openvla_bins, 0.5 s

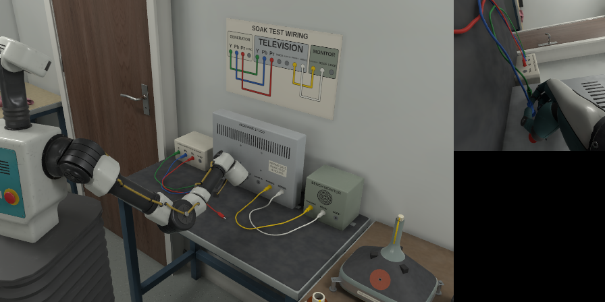R 2 87 1776, 28 28 92, -71 -58 39, 0, tips 21 37 104, 19 57 109, 7 45 63, -10 43 56, -22 42 51. Base. Camera 1703, 0 -90 -44

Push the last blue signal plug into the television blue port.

127 128 127 128 128 128 0 128 128 128 128 128 128 128 128 128 128 128 128 128 128 128 128 128 128
